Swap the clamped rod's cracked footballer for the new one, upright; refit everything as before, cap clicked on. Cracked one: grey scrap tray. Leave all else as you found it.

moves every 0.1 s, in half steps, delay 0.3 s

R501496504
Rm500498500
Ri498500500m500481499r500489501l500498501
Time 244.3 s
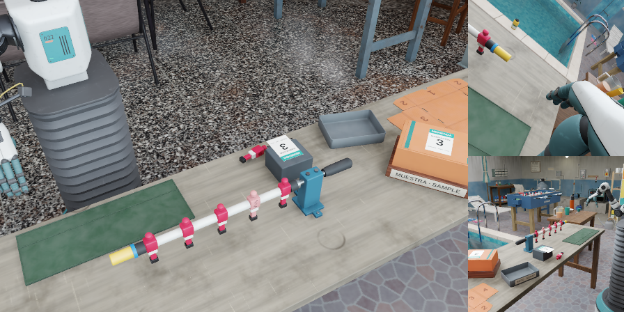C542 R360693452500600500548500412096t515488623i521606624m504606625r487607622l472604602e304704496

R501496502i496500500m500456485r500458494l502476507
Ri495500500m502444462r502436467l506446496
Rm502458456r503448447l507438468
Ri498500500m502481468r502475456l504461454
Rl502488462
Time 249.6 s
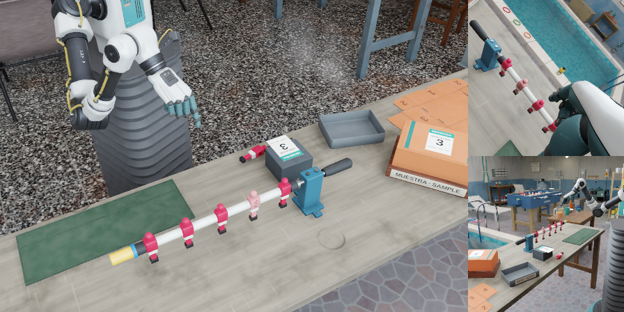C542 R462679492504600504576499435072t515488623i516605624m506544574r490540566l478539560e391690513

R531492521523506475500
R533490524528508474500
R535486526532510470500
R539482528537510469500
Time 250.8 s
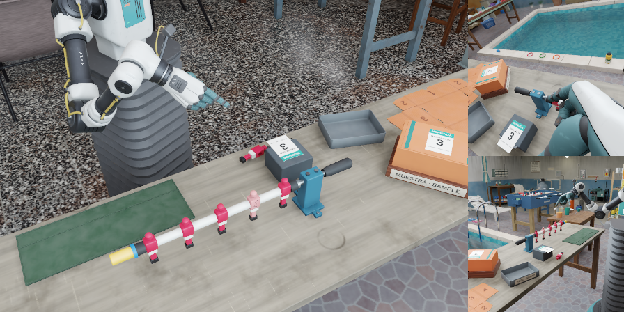C542 R483668506559556558562515423072t515488623i516605624m506544574r490540566l478539560e387696517

R508440475594518466500
R501444460600518466500
R492448444602518466500
R484456428608516467500
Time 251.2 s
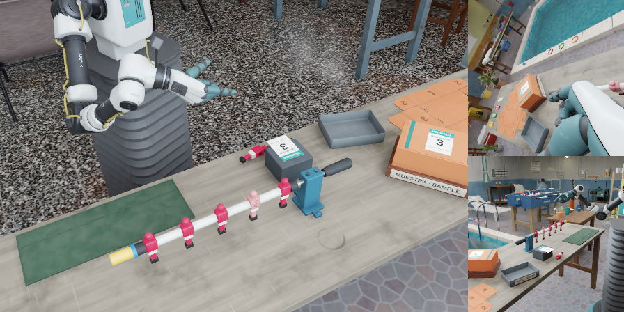C542 R487655505574503567560543432072t515488623i516605624m506544574r490540566l478539560e385698519

R476464413612514466500
R469478398618514464500
R462494389618514464500
R454510380621512461500
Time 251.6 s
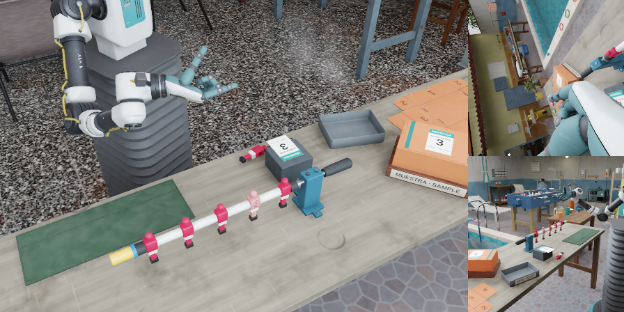C542 R485644491575446538566567466072t515488623i516605624m506544574r490540566l478539560e382700521

R447526375623512457500
R442542371622512453500
R436556374621514448500
R431568380618516445500
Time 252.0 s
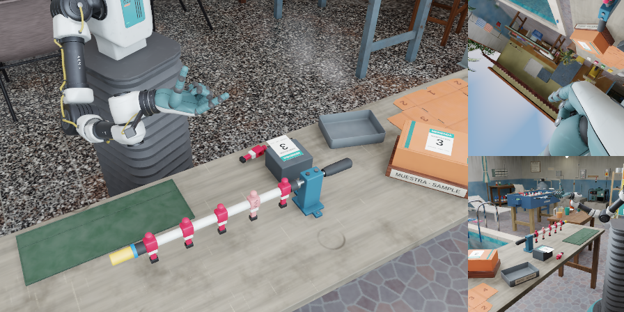C542 R477643465558423475581557514072t515488623i516605624m506544574r490540566l478539560e379703523

R427580389619518439500
R428582401614520436500
R432580419606522437500
R440572435596522440500
